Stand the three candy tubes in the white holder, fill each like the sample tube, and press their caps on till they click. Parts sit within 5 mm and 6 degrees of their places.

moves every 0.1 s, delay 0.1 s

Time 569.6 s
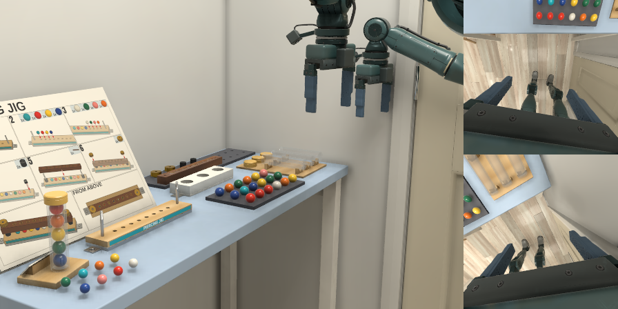C513 R592563647500600500571500571110e655536617 L548547559499600500570501571110e518468495

hold
R503500495
R507500487e513501502
R512500476e524501505
R517500466e530501505
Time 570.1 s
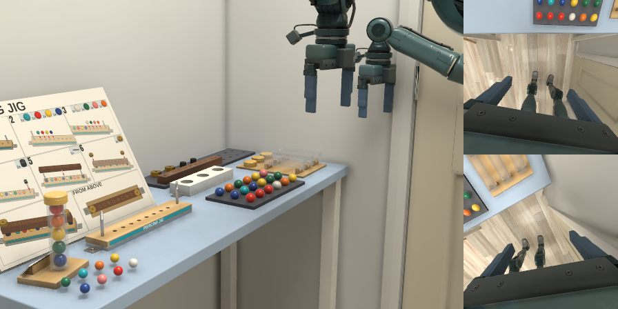C513 R593563643500600500571500571110e657537617 L548547559500600500570501571110e518468495

R500500501
hold
hold
hold
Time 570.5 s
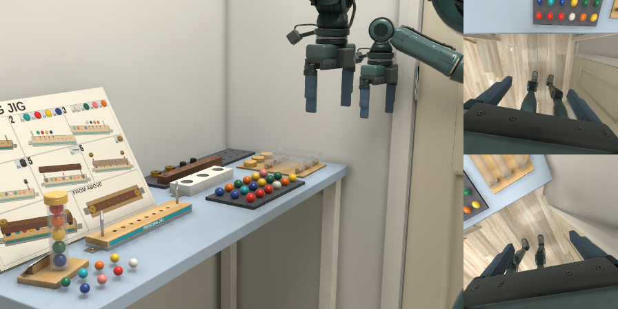C513 R593563642500600500571500571110e659537617 L548547559500600500570501571110e518468495

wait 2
B504502505
R500500500 B513506515
B524511528
B534516541
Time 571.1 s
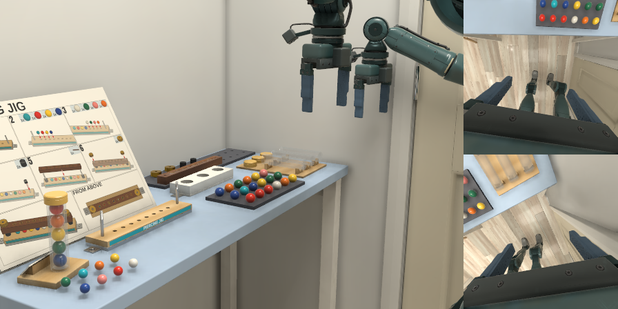C513 R587563642500600500569500573110e655537618 L544547558499600500568501573110e516468494

B543521552
B551525560
B556528567
B559530571
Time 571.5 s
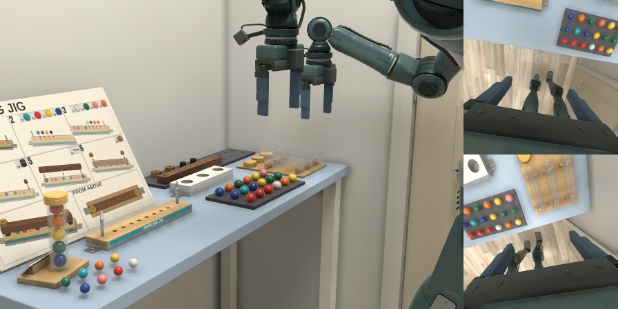C513 R547563638500600500557500583110e621537625 L518547548499600500556501583110e502468482

B560531573
B560531572
B557530570
B553527564
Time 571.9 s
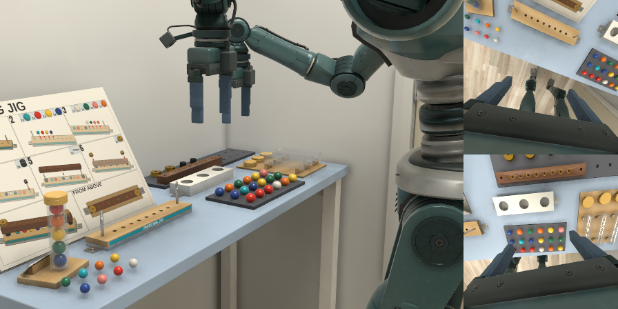C513 R495563623500600500538500593110e571537626 L485547529500600499537501593110e484468461

B547524557
B539519547
B529514536
B519509523
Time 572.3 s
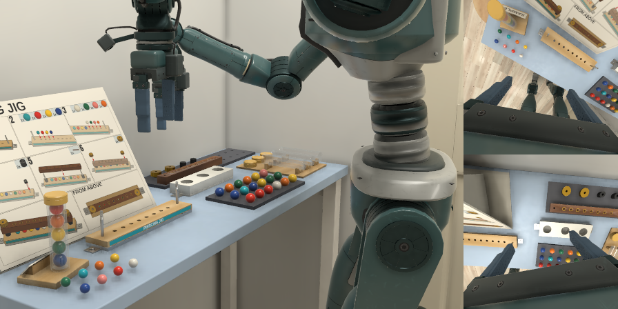C513 R459563604501600500523500597110e531537618 L464548510500600500522500597110e473468441

B509504511
hold
hold
hold
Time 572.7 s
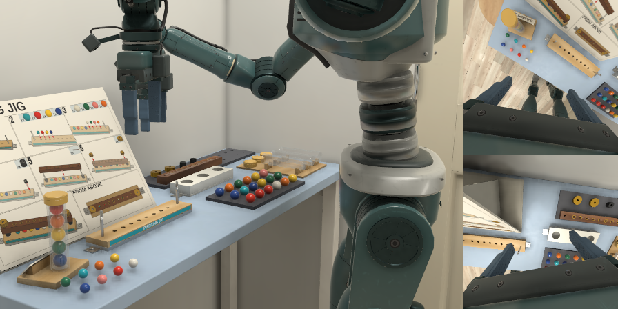C513 R453563600500600500520500598110e521537615 L460548506500600500519500598110e471468436

hold
hold
hold
hold
hold
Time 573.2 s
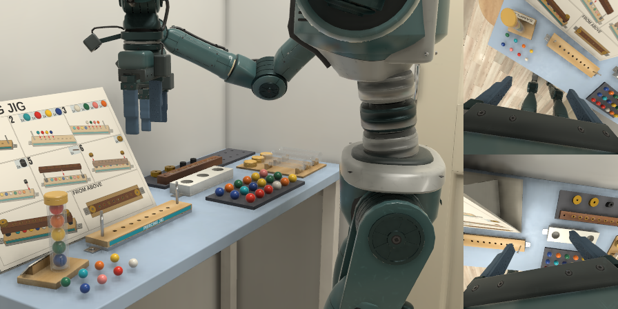C513 R453563600500600500520500598110e521537616 L461547506500600499520501598110e471468436

R502502502500499499500
R507506507500498497500e505497508
R513511513501498495500e509494516
R519514519501497493500e512491522
R526517525500496490500e516488526
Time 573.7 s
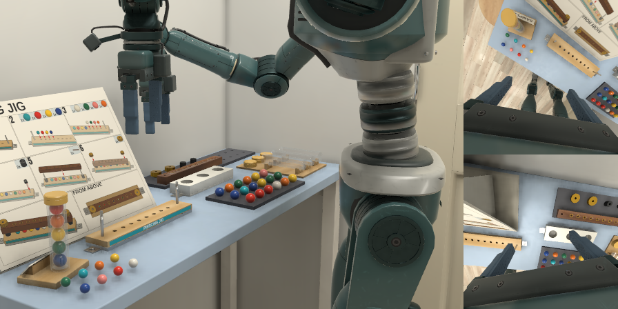C513 R456565603504600501518499598110e523536619 L461547506500600499520501598110e471468436

R533520530499497488500e520484529
R542521535499498486500e524481532
R550521540498500484500e528478533
R557518543496503483500e531475532
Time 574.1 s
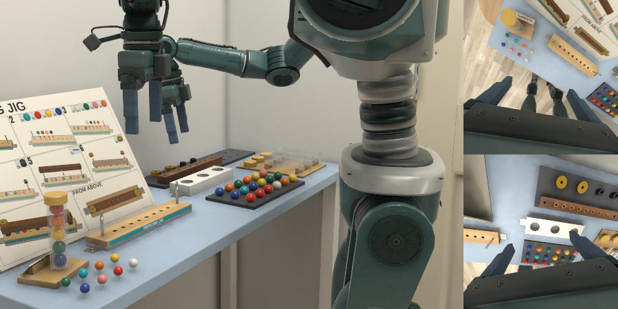C513 R467572613518598501513497599110e531529631 L461547506500600499520501598110e471468436

R562514543495506483500e533472530
R567510543495508483500e535469528
R568505541495510484500e535468524
R567500537494513485500e533467520
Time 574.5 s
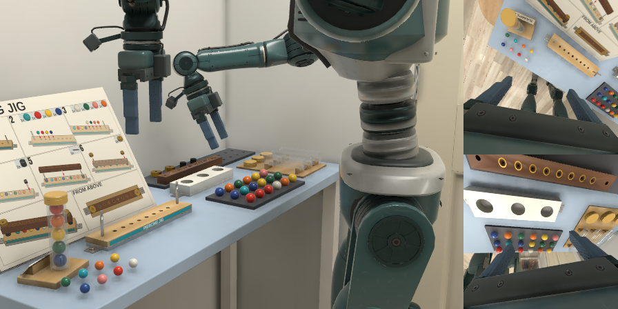C513 R491579631540591494518498598110e545518644 L461547506500600499520501598110e471468436

R564496532495515487500e533470515
R559493528496515490500e531471512
R552492522496514492500e528475508
R542491517497512493500e522478505
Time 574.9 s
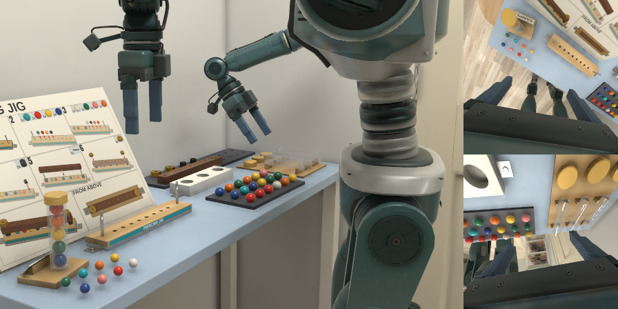C513 R521579647556580477538500592110e559505651 L461547506500600499519501598110e471468436

R531492512498510495500
R521495508499507497500
R512497504
R504499501500501499500
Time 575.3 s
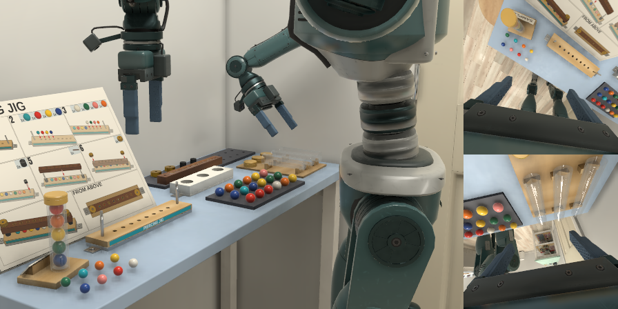C513 R535576653557575465552500585110e566498652 L461547506500600499519501598110e471468436

R500500500
hold
hold
R500507500500500500460
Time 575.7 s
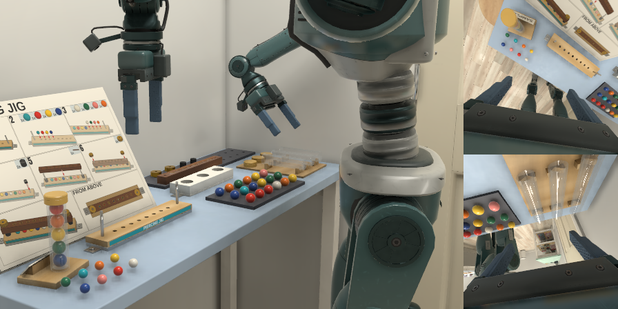C513 R536576653557574465553500585110e567497652 L461547506500600499519501598110e471468436

R500514500500500500460
R500523500500500500460
R500528500500499500460
R500524500500499500460
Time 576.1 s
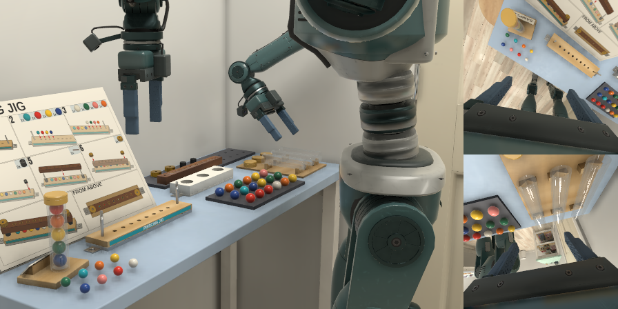C513 R536579653557574465553500585091e565500652 L461547506500600499520501598110e471468436

R500516500500500501464
R500508500
R500505500
R500503500
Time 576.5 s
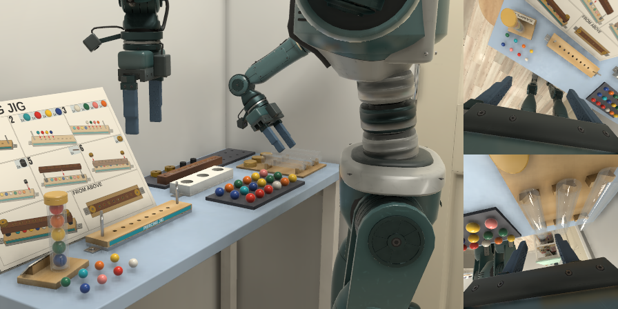C513 R536588653557574465552500585051e563504651 L461547506500600499520501598110e471468436

R500502500
hold
hold
hold
R499505502
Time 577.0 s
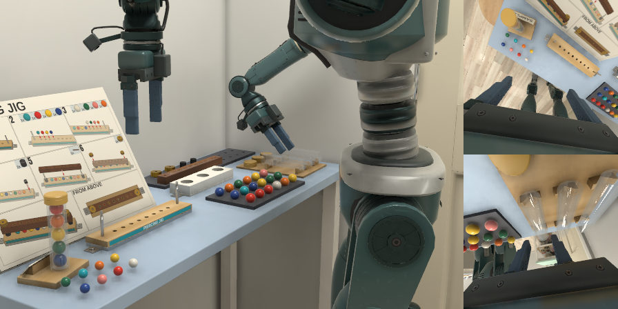C513 R536589653557575465552500585042e562505651 L461547506500600499519501598110e471468436

R498511503
R499516502
R500518501
R500518501
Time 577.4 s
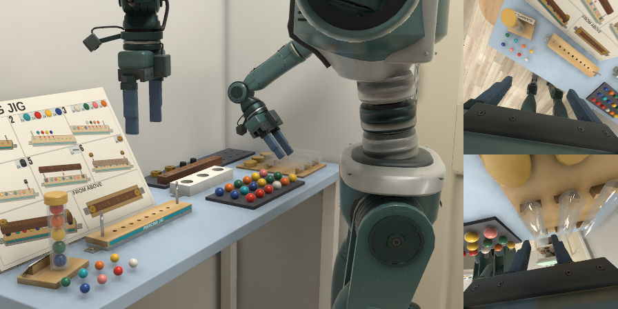C513 R536593654557574465553500585042e560508650 L461547506500600499519501598110e471468436

R499517500
R500510500
R500504500
hold
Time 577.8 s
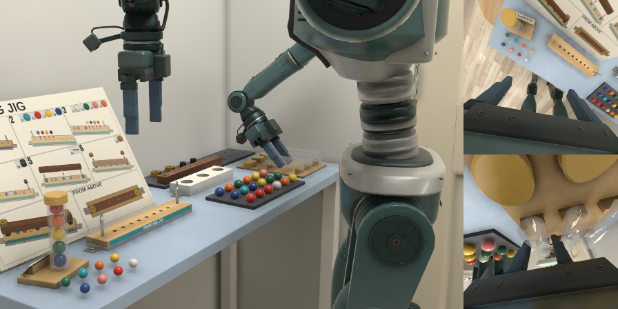C513 R536600654557574465552500585042e558512649 L461547506500600499519501598110e471468436

R500500500500500499479
hold
hold
hold
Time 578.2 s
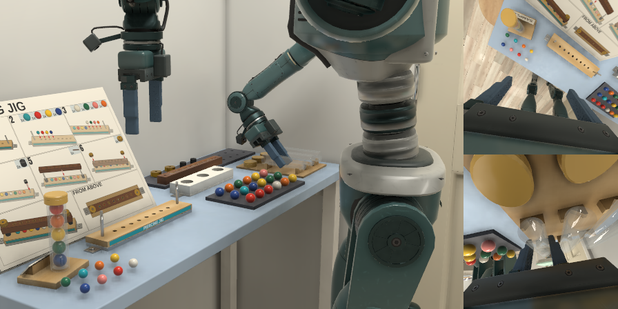C513 R536600654557574465553500585031e557512648 L461547506500600499519501598110e471468436

R500498500
R500491500
R497482498501500501500
R488474491503500505500
